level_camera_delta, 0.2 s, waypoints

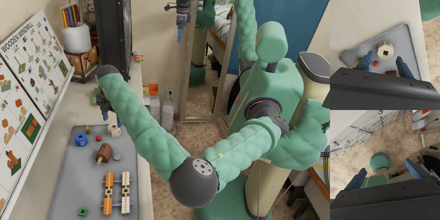R 105 476 1270, 0 100 0, 15 0 99, 110. L -188 662 773, 0 100 0, 85 0 -52, 66. Base. Camera 1714, 3 61 79, 100 -5 0

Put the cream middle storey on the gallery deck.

R500500500 L501511500 B500500500
